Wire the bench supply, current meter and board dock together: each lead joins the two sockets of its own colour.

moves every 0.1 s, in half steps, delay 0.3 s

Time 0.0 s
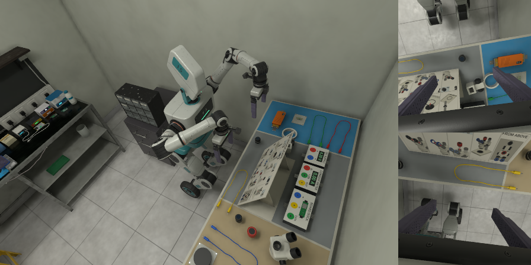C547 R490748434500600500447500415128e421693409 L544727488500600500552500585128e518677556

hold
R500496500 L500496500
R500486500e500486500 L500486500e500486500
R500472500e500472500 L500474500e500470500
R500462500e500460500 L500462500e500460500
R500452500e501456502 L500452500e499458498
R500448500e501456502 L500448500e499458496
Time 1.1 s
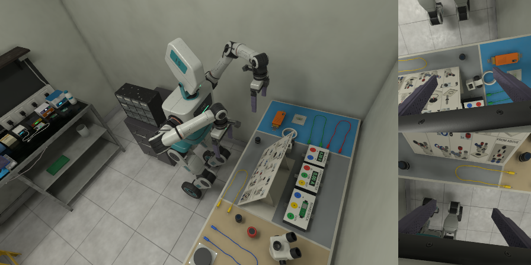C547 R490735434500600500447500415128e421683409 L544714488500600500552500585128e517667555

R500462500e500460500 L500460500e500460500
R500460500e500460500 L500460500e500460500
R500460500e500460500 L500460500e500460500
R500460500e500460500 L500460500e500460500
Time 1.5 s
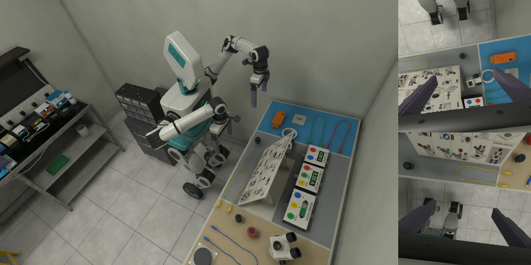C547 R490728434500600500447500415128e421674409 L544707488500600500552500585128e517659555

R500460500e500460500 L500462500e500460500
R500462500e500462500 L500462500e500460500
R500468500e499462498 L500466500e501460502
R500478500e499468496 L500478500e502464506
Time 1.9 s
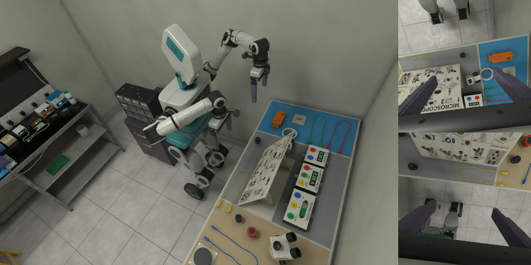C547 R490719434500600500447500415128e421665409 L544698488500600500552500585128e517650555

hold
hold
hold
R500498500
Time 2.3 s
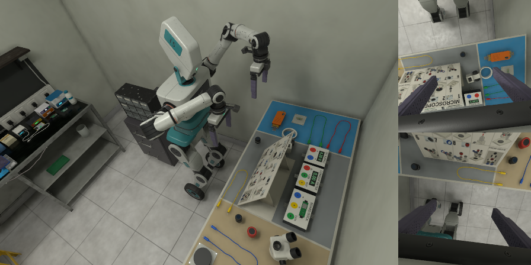C547 R490712434500600500447500415128e421657409 L544691488500600500553500585128e518641556

hold
B500500502
B500500511
B500500527
B500500544
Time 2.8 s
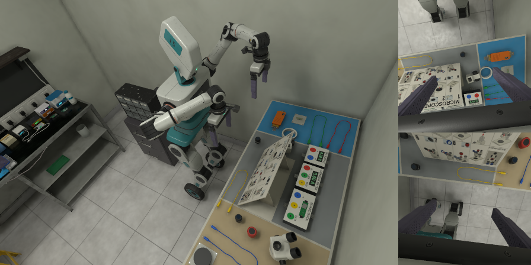C547 R490712434500600500447500415128e421657409 L544691488500600500552500585128e518641556

R503500503 L503500503 B500500556
L501500504 B500500563
B500500564
B500500559
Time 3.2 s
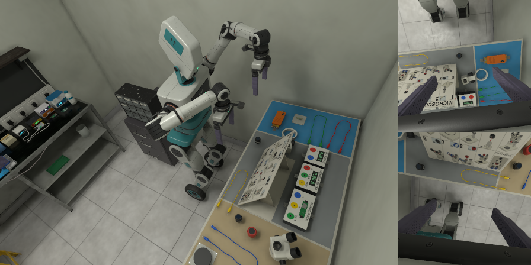C547 R497712438500600500454500411128e430657408 L547691496500600500546500589128e515641562

L500498500 B500500549
B500500534
L499500498 B500500516
R497500497 L499500496 B506500503
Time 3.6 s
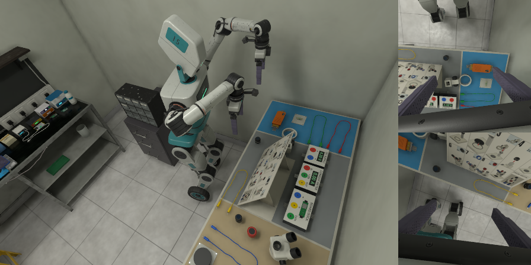C547 R513712452500600500471499404128e452657410 L551691519500600500528500596128e507641578

B519500498
B535500498
B548500499
B555500500
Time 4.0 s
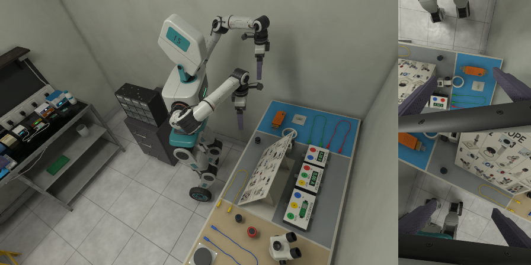C547 R518712458500600499478499403128e461657411 L551691527500600500522500598128e505641582

R502500499 B556500500
B553500500
B545500500
B532500500
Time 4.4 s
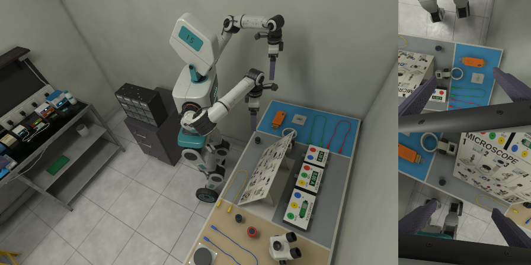C547 R536712452500600500477500403128e478657406 L570691521500600500523500597128e523641577

B516500500
L494496500 B503500498
B498500491
B498500483
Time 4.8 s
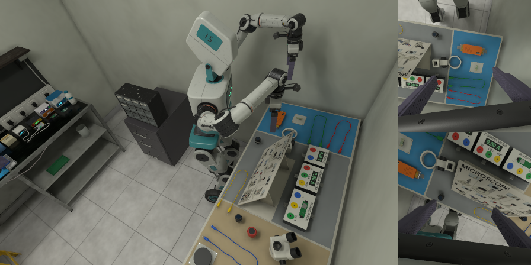C547 R556712448499600500477500403128e498657402 L590691516499600500523500597128e543641573

B500500474
B501500466
R499500498 L499500498 B501500458
B500500451
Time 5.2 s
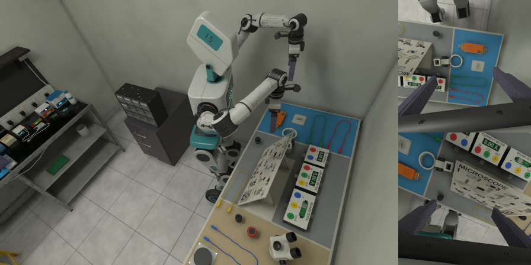C547 R554712446500600500475500403128e495657401 L590691513500600500525500597128e545641570

B500500444
R497500499 B500500438
L499500498 B500500432
B500500428
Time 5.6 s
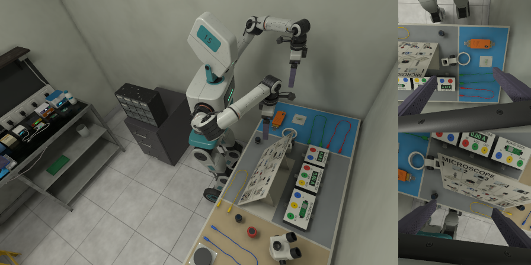C547 R545712436500600500463500407128e481657399 L589691499500600500537500593128e551641561

B500500424
B500500422
B500500420
B500500418
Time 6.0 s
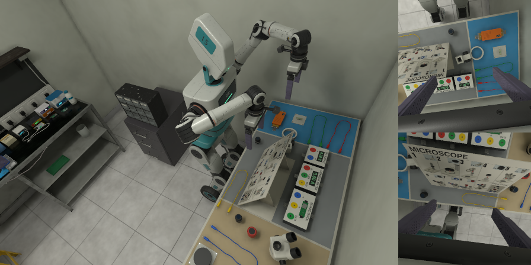C547 R529712424500600500447500415128e456657400 L583691478500600500552500585128e557641544

B500500417
B500500419
B500500421
B500500423
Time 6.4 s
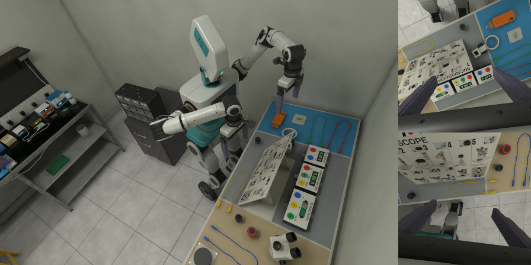C547 R505712413500600500429500430128e428657407 L571691453500600500571500570128e561641522

B500500426
B500500431
B500500436
B500500442
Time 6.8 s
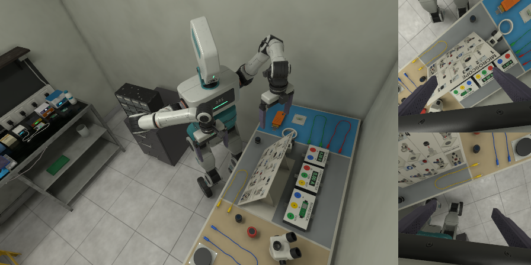C547 R478712409500600500414500450128e402657421 L552691431500600500586500551128e559641501

B500500448
B500500455
R502500499 B500500463
L503500501 B500500471
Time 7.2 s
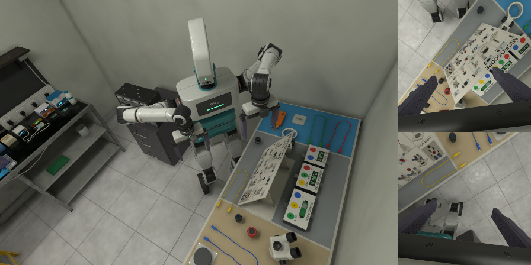C547 R456712410500600500405500468128e384657437 L532691416500600500595500532128e554641484

B500500479
B500500488
R502500499 L502500499
hold
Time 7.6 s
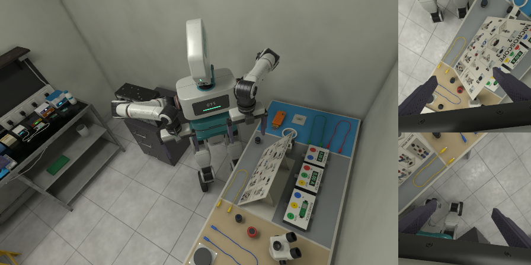C547 R442712412500600500402500481128e375657447 L518691409500600500598500519128e550641474

hold
hold
hold
hold
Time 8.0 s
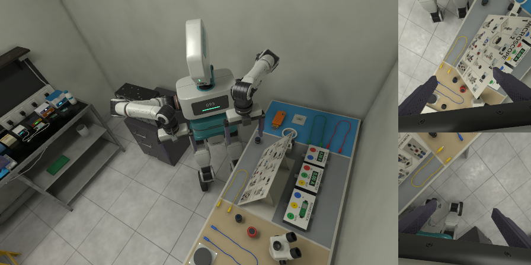C547 R439712413500600500401500484128e374657449 L515691408500600500599500516128e549641473

L500502500501500502500
L496508500502498506500
L491514499504498511500e520516486
L489520498509498518500e532526477
L489524498511496524500e540532475
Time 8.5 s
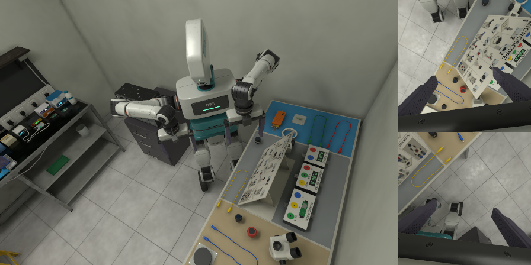C547 R439712413500600500401500484128e374657449 L515691408499600500599501517128e549641473

L487526499512492527500e548540474
L487526500514490531500e554550473
L491526499517488534500e560560473
L495524498518484538500e567570475
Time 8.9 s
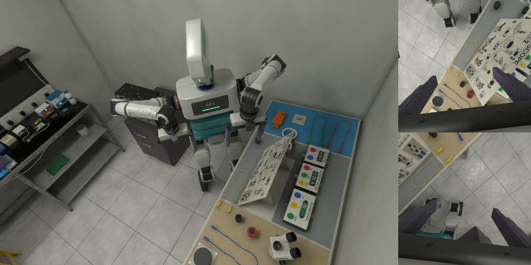C547 R439712413500600500401500484128e374657449 L513696408484599507597514520128e555646469

L503520497520480542500e572578482
L515516494522476543500e572586492
L529514491523472545500e575596500
L543512490525468544500e574598511
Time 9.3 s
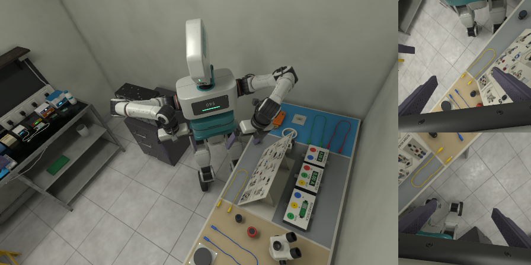C547 R439712413500600500401500484128e374657449 L511701407458589515587535533128e568659463

L558512489526464541500e571596525
L571512490525462540500e567594537
L585514492524460536500e563590549
L599518495525458531500e557584560
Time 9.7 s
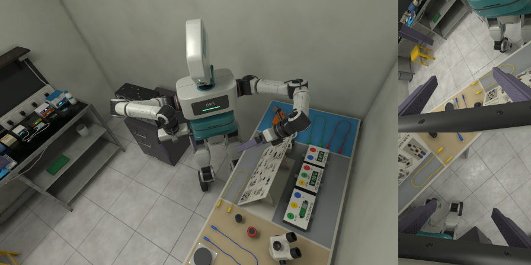C547 R439712413500600500401500484128e374657449 L518704406428567516562552559128e584678463

L607518501526458529500e549574569
Re502504499 L610518508524458525500e543562574
L612518514523458521500e538546578
L610516519523460517500e529536579
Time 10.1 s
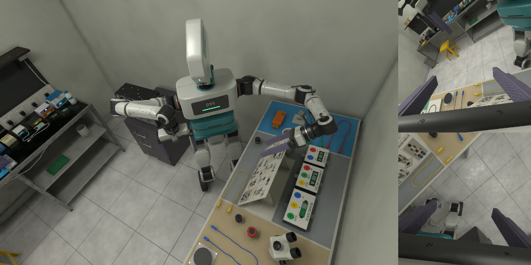C547 R439712413500600500401500484128e374657449 L538708404410544501526551582128e598698473

L605512523522462513500e524524574
L595510526519466510500e518514572
L586506530515470507500e514504567
L575502530514474503500e510500556
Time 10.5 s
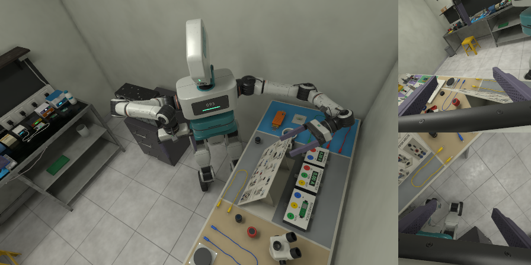C547 R439712413500600500401500484128e374657449 L562711408408532478491536593128e607709490

L561500526513478501500e506498549
L549498522511482500500e504494539
L539498518509486501500e502494529
L528498513506490500500e500494523
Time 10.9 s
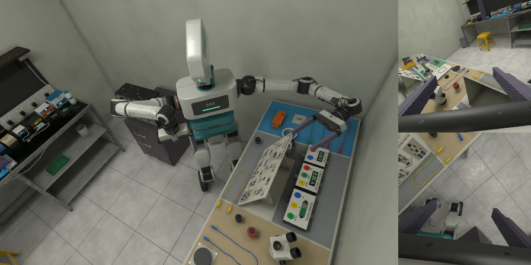C547 R439712413500600500401500484128e374657449 L580712414413531462468524592128e610711505

L518498508502494499500e501494515
Le500498506
L500500500500498500500
hold
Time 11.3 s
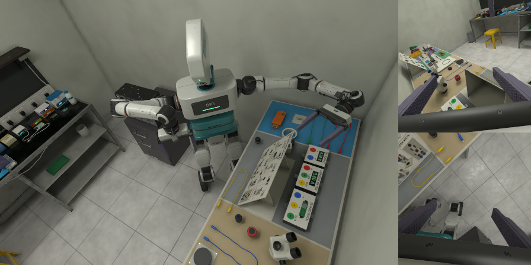C547 R439712413500600500401500484128e374657449 L588712417417533455460519589128e611709512

hold
L510512486507500491460
L519528471518498478460
L529548464529494464460
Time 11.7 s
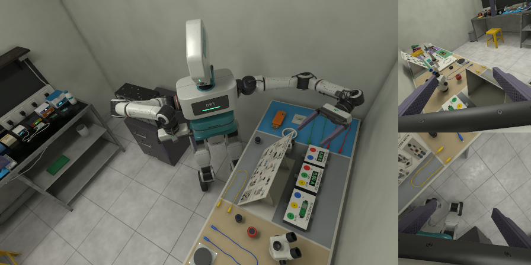C547 R439712413500600500401500484128e374657449 L589712418418533454458519589128e611709513

L534564470541488449460
L532574501549482437460
L527580537553478431460
L522582564555474430476
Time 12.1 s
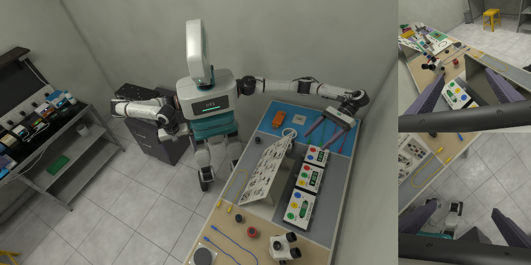C547 R439712413500600500401500484128e374657449 L593719412428556459459513590083e610710503

L519582578554468433500
L517584590547462444500
L517584596535458461500
L524582598518456485500
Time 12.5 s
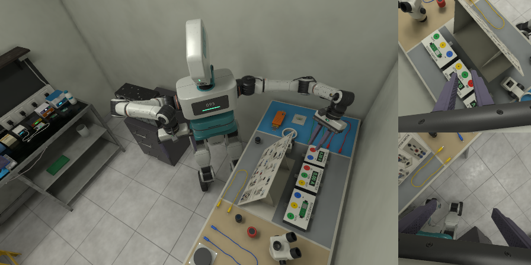C547 R439712413500600500401500484128e374657449 L598737421472594481446501584031e609706500

L532580592499458503500
L546574583483460517500
L557566573472462523500
L573558558464464524500e463448623
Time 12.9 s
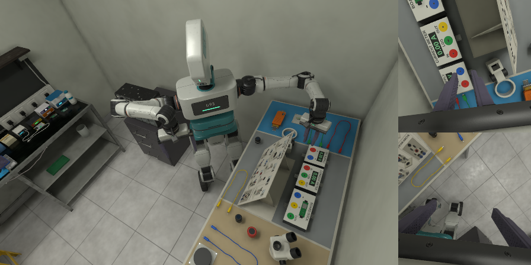C547 R439712413500600500401500484128e374657449 L603755441498600498423500564031e611706512

L589552544459468522500e463470595
L604544534459470515500e473496564
L614542530463472510500
L611544535472478504500
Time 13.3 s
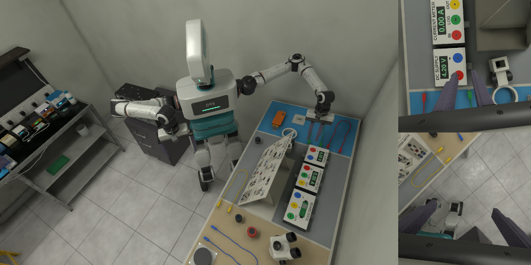C547 R439712413500600500401500484128e374657449 L617769456486596474408497540031e606695542

L604548544481486501500
L580554553491494499500
L553556557
L527552537499500498500
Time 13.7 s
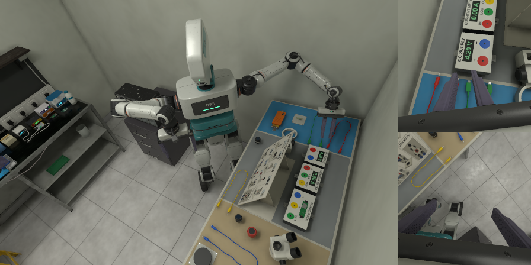C547 R439712413500600500401500484128e374657449 L640779464486585449403498523031e602697551

L509544514
L503526501
hold
hold
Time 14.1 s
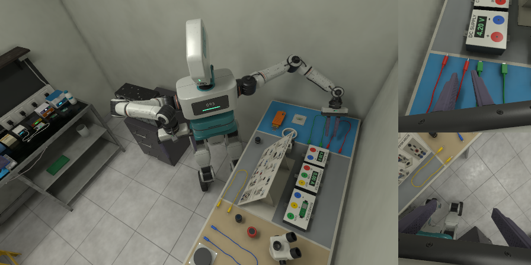C547 R439712413500600500401500484128e374657449 L651790473487583446402499522031e603701549

hold
L496504491498500501505
L492508479493502503500
L489514470484502504500
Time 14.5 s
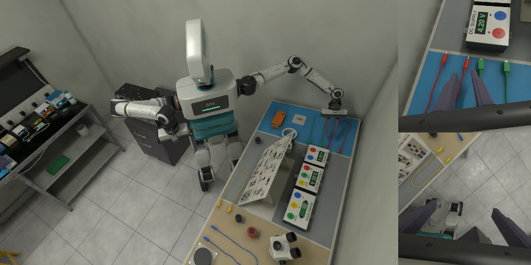C547 R439712413500600500401500484128e374657449 L651792473488583446402500522031e604702548

L487518464478502504500
L487524466480504503500
L490528467484504504500
L494526479
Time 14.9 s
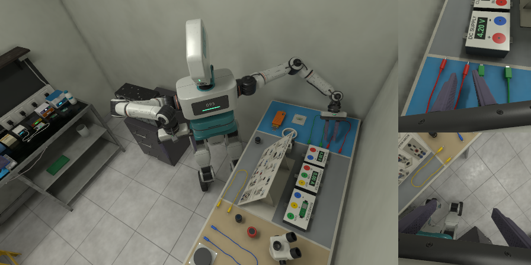C547 R439712413500600500401500484128e374657449 L649795469485579440403499523036e605704546

L498522490
L499516498
L499512498
hold
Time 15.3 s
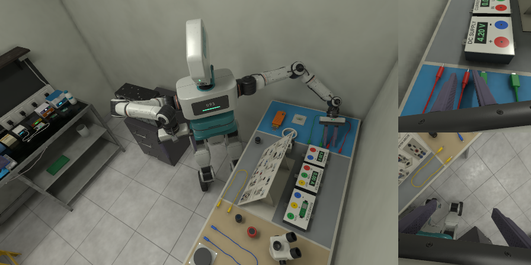C547 R439712413500600500401500484128e374657449 L647800463482572433403499525036e607708541

L500508500500500500500
hold
hold
L500502500
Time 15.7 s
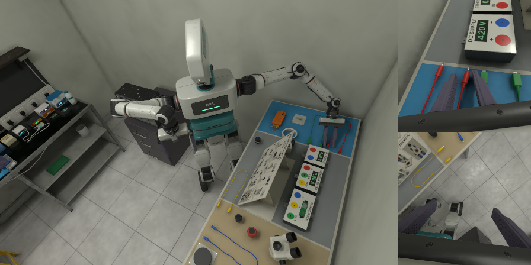C547 R439712413500600500401500484128e374657449 L647801463483572433403500525035e607708539

L500498500502500499464
hold
hold
L498498501
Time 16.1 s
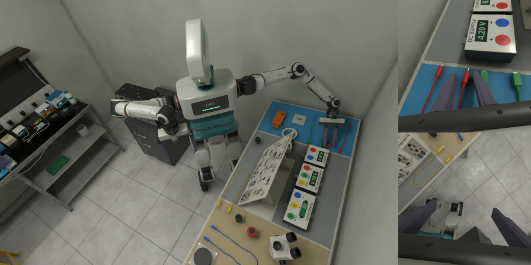C547 R439712413500600500401500484128e374657449 L647801463483572433403500525036e607708539

hold
hold
hold
hold
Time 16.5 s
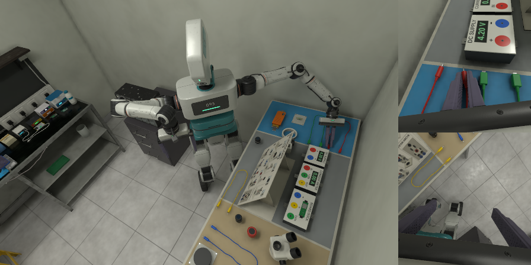C547 R439712413500600500401500484128e374657449 L647801463483572433403500525011e607708540

L500482500501498502500
L499460498500494506500
L493434494504482516500
L487414488507468529500
L480400482510452545500
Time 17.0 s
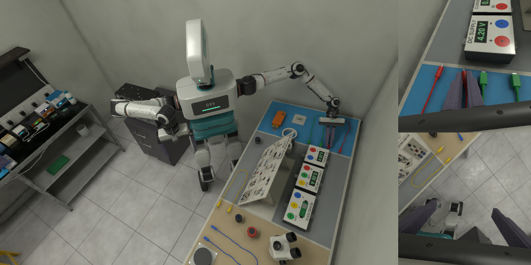C547 R439712413500600500401500484128e374657449 L647799463483572433403499524011e607708541

L472396476510440556500
L457406477512434562500
L442420483512432562500
L430438485510432562500
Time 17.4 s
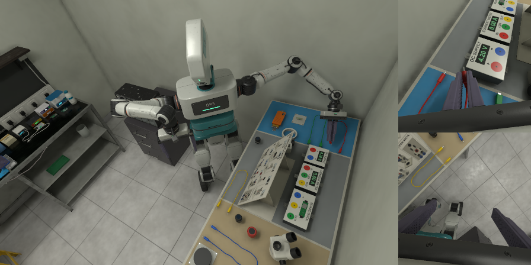C547 R439712413500600500401500484128e374657449 L645785461484572433402483506011e604701549

L423452488510434562500
L428452484511434564500
L437444479511434564500
L445438474509434565500
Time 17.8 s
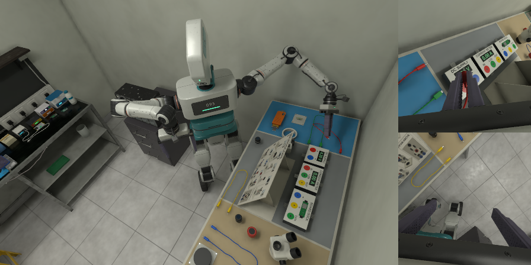C547 R439712413499600500401500484128e374657449 L635766457486572432427446458011e598688556

L455438472509434565500
L462460478509434565500
L470490483509434563500
L490530497509434563500
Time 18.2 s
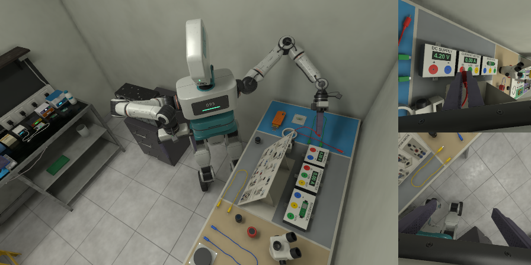C547 R439712413500600500401500484128e374657449 L619753452487571431495430429011e592672556

L512564508509436563500
L525586516509436563500
L529594521510438562500
L525596521509446552500
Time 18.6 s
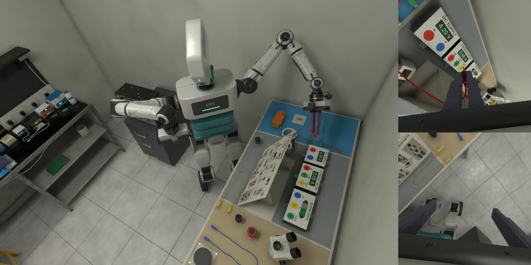C547 R439712413500600500401500484128e374657449 L613750449488570429560448439011e589663551

L522592518507458540500
L513574512505474524500
L507552508502488512500
L501526504
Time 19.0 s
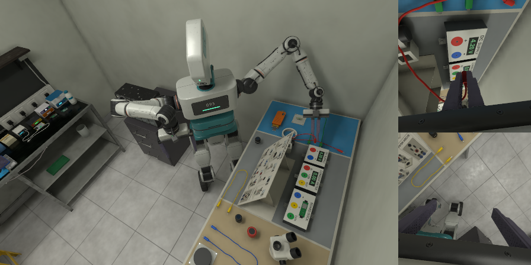C547 R439712413500600500401500484128e374657449 L618770453489569428596488473011e597672547

hold
hold
hold
L502508499502500499500
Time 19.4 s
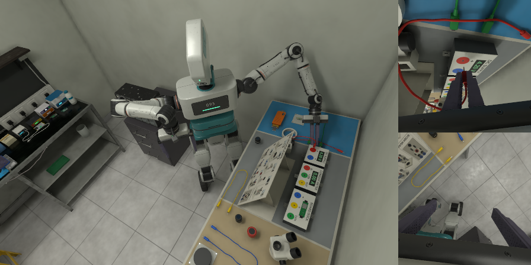C547 R439712413500600500401500484128e374657449 L620782455489569428599500485011e601680545

L503518501
L501520502
L500514500
L499510498
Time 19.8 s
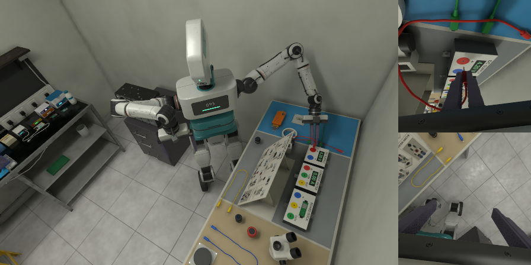C547 R439712413500600500401500484128e374657449 L620783455489569429599500485011e601680545

L500510500
L501510502
L501512502502500499500
hold
